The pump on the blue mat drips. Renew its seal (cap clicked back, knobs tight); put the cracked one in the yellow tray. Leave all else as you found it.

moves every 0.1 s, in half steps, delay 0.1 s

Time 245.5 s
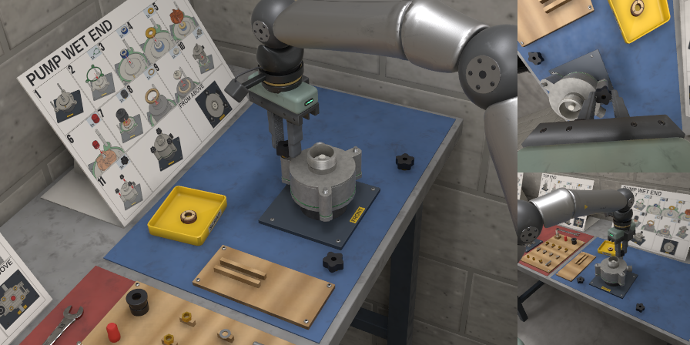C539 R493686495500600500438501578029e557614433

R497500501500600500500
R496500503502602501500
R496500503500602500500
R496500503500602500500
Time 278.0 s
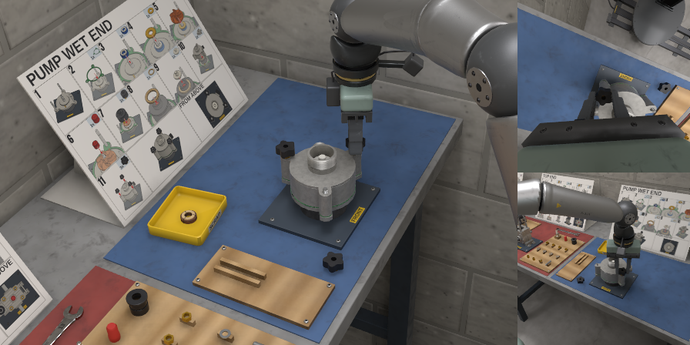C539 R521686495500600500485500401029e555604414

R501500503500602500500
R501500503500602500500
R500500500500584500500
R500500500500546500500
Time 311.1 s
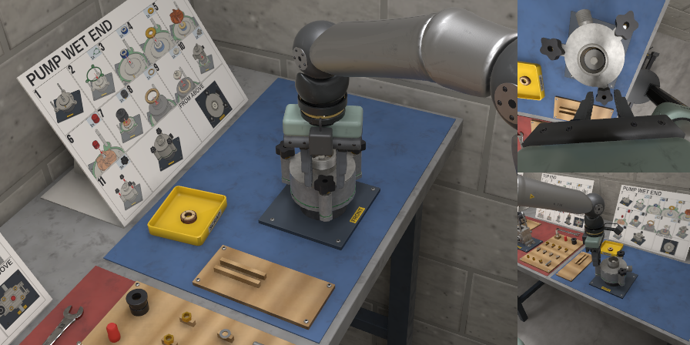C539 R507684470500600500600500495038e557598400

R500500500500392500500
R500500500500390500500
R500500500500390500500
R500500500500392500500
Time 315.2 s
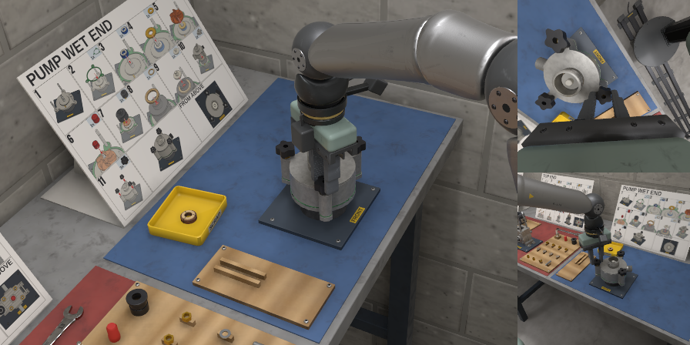C539 R507685470500600500539500408029e555598399

R499500502502602501500
R499500502500602500500
R499500502500602500500
R499500502502594501500
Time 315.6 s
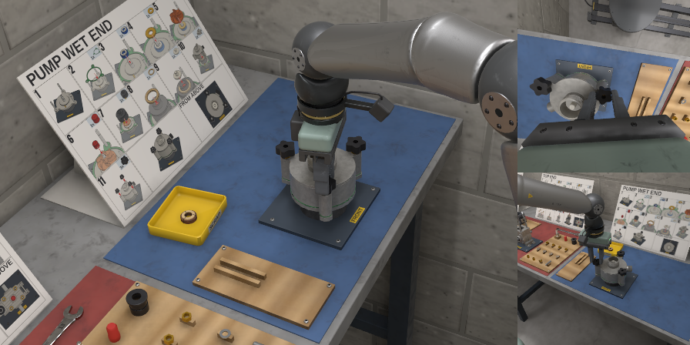C539 R507685470500600500463500407029e553598398

R499500502502558501500
hold
hold
hold
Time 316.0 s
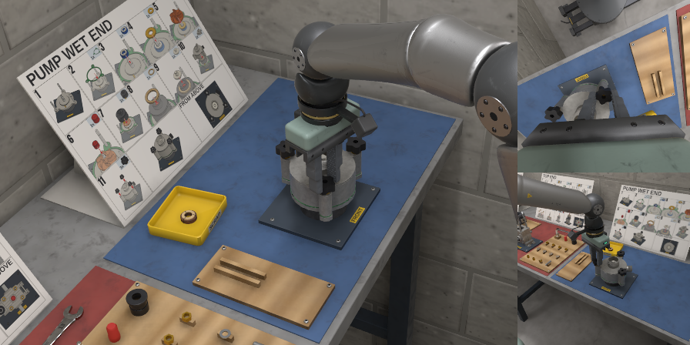C539 R507685470500600500426500433029e552599397

R500500500500500500510
R500500500500500500509
hold
hold
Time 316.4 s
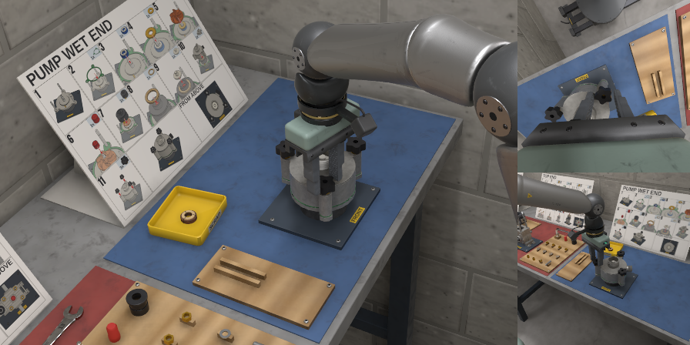C539 R507685470500600500426500433038e552599397

R500500500500474500500
R500500500500430500500
R500500500500400500500
R500500500500392500500
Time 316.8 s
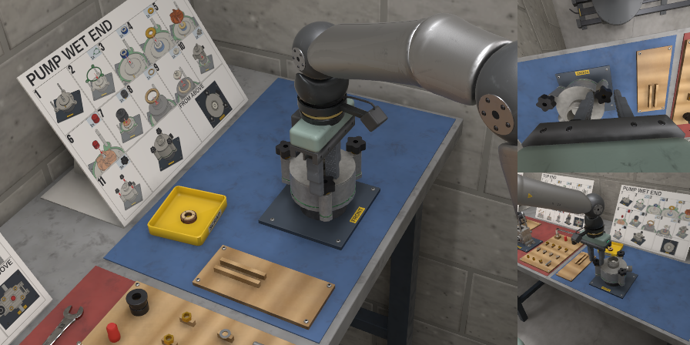C539 R507685470500600500454500411038e553599397

R500500500500392500500
R500500500500392500500
R500500500500392500500
R500500500500390500500
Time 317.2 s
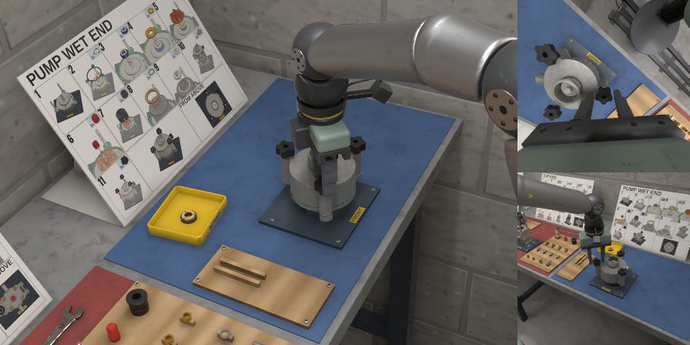C539 R507685470500600500535500406038e555598398

R500500500500390500500
R500500500500392500500
R500500500500392500500
R500500500500392500500
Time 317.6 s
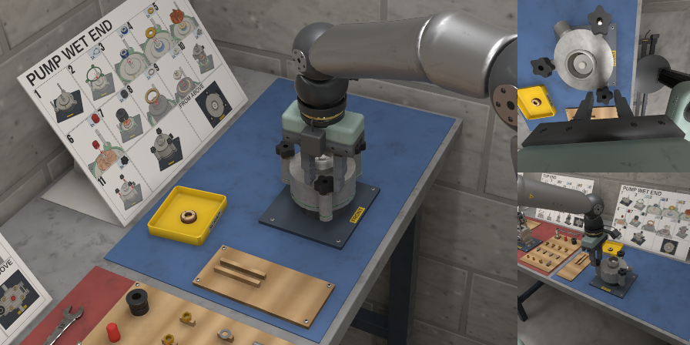C539 R507685470500600501593500464038e556598399

R500500500500392500500
R500500500500392500500
R500500500500392500500
R500500500500392500500
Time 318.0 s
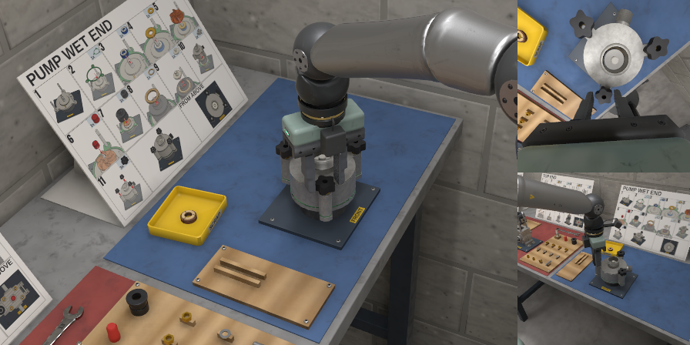C539 R507685470500600500590500545038e558598400

R500500500500390500500
R500500500501390498500
R500500500501392498500
R500500500500392500500
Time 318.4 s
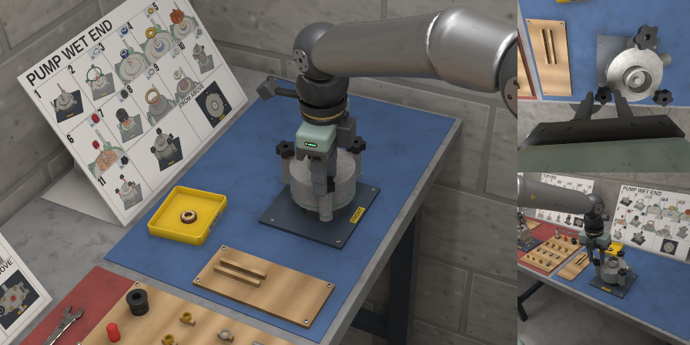C539 R507685470500600500526500597038e559598401

R502500501500392500500
R500500500500392500500
R500500500500392500500
R500500500500392500500
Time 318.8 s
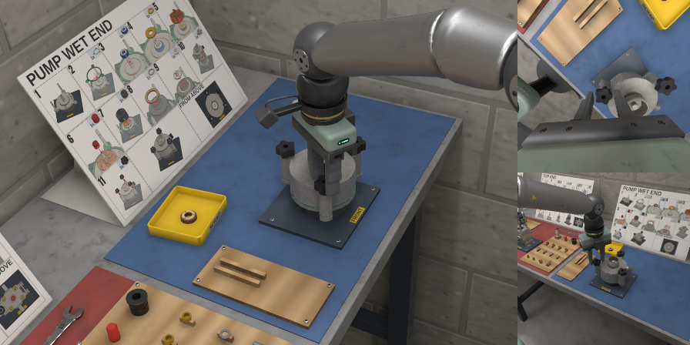C539 R507685470500600500446500584038e561598403

R500500500500416500500
R500500500500460500500
R500500500
hold
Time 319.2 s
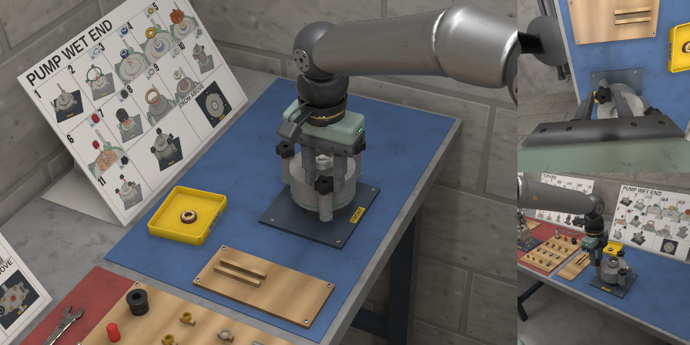C539 R507685470500600500413500549038e562598404

R500500500500502500463
hold
hold
hold
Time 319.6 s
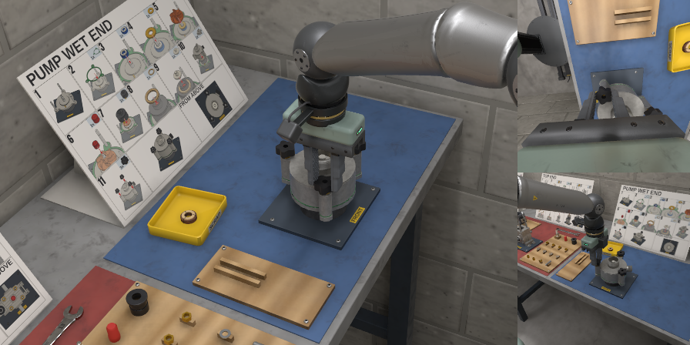C539 R507685470500600500413500549029e562598403

R499500502500524500500
R499500502500568500500
R499500502500600500500
R499500502500610500500
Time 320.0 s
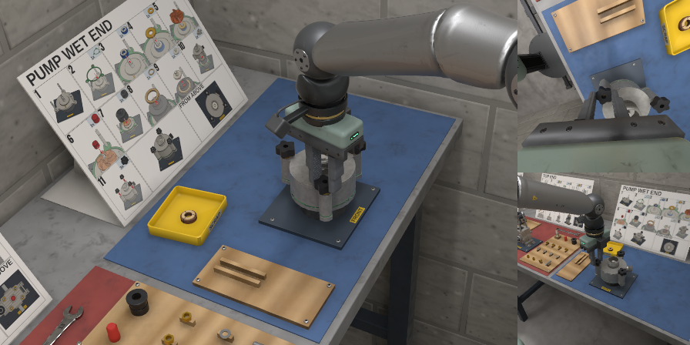C539 R507685470500600500435500576029e561598403

R499500502500610500500
R499500502500610500500
R499500502500610500500
R499500502500610500500
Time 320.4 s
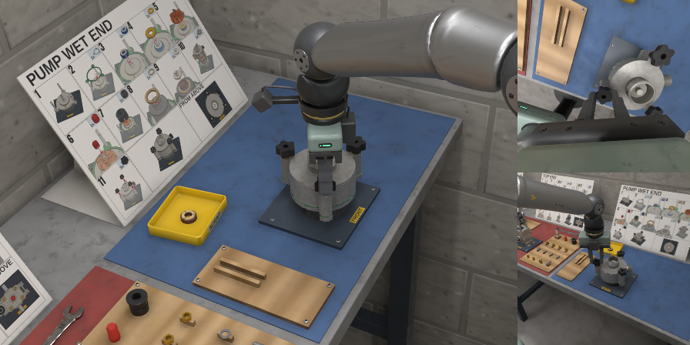C539 R508685470500600500513500599029e560598402

R499500502500610500500
R499500502500610500500
R499500502500610500500
R499500502500610500500e497500501
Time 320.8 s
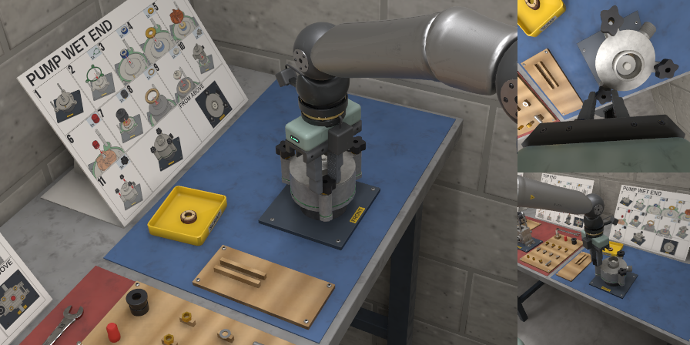C539 R507685470500600500582500557029e558598401

R499500502500610500500
R499500502500610500500
R499500502500610500500
R499500502500610500500
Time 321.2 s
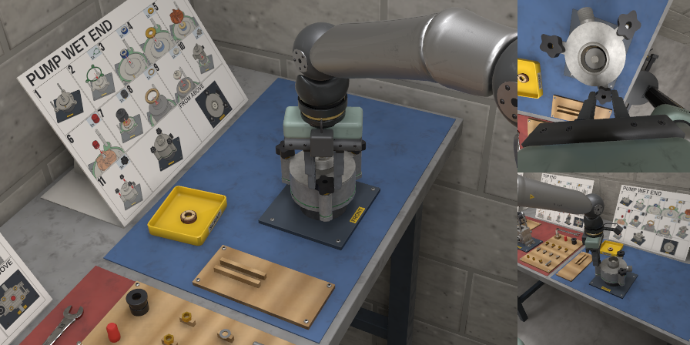C539 R507685470500600500597500478029e557598400

R499500502500610500500
R499500502500610500500
R499500502500610500500
R499500502500610500500
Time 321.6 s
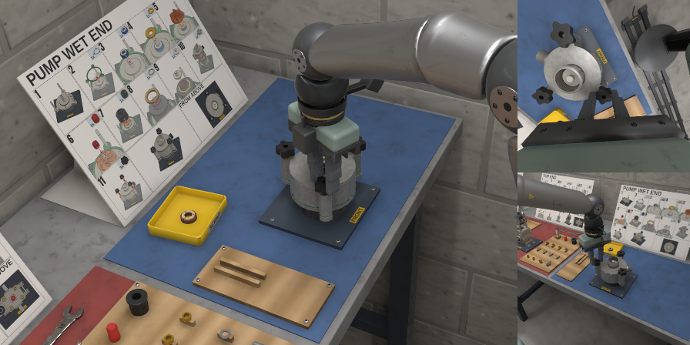C539 R507685470500600500548500412029e556598399

R499500502500610500500
R499500502500610500500
R499500502500610500500
R499500502500610500500
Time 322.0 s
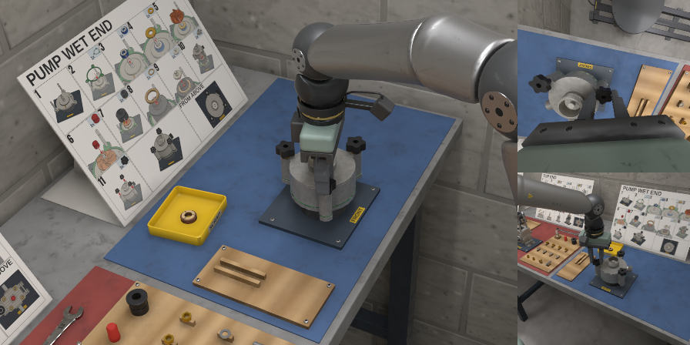C539 R507685470500600500467500406029e554598398

R500500500500584500500
R500500500500540500500
hold
hold
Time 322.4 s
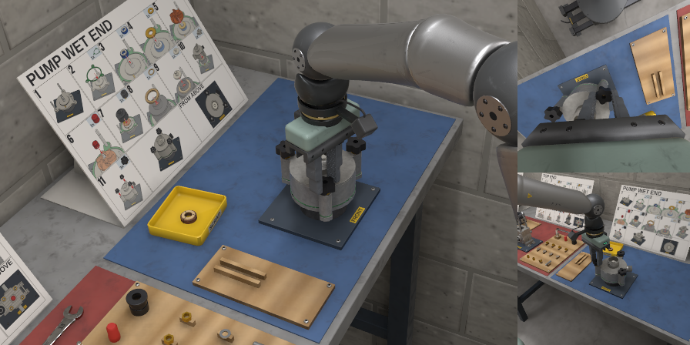C539 R507685470500600500426500432029e552599397

R500500500500500500510
R500500500500500500509
hold
hold
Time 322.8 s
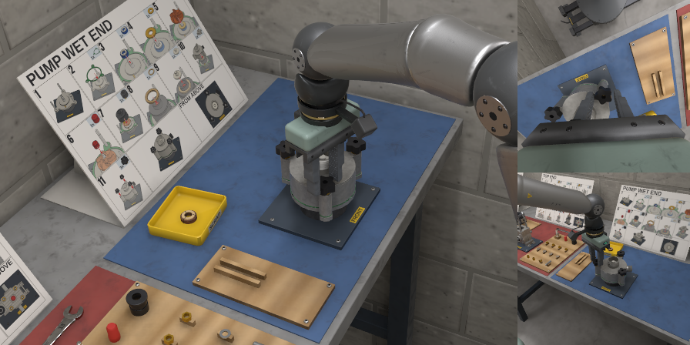C539 R507685470500600500426500432038e552599397

R500500500500492500500
R500500500500454500500
R500500500500412500500
R500500500500394500500
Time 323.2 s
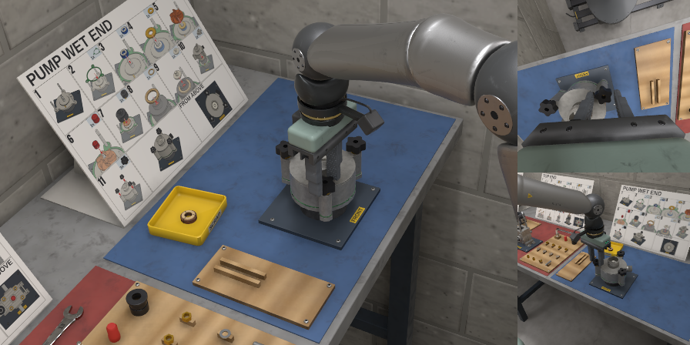C539 R507685470500600500445500416038e553598397

R500500500500392500500
R500500500500392500500
R500500500500392500500
R500500500500390500500
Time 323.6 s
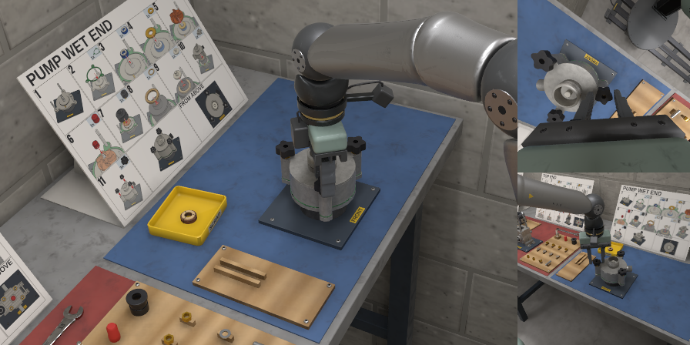C539 R507685470500600500525500403038e554598398

R500500500500390500500
R500500500500392500500
R500500500500392500500
R500500500500392500500
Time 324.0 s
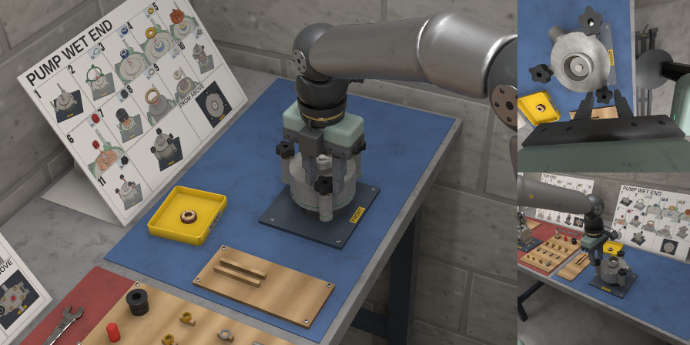C539 R507685470500600500589500454038e556598399

R500500500500392500500
R500500500500392500500
R500500500500392500500
R500500500500392500500
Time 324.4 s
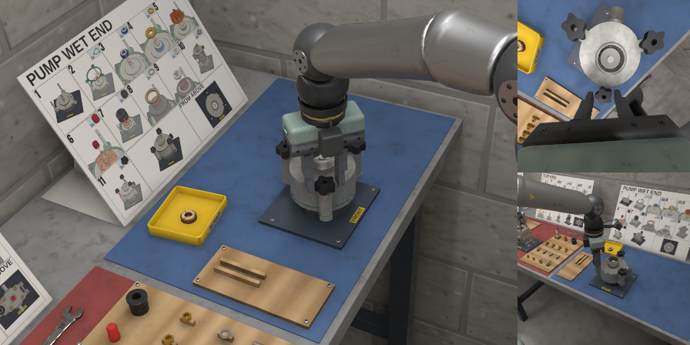C539 R507685470500600500594500535038e558598400

R500500500500390500500
R500500500500390500500
R500500500501392498500
R499500502501392498500
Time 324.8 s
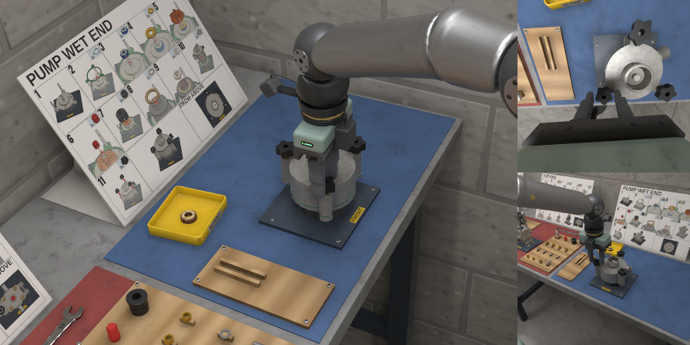C539 R507685470500600500536500593038e559598401

R499500502500392500500
R500500500500392500500
R501500498500392500500
R502500501500392500500
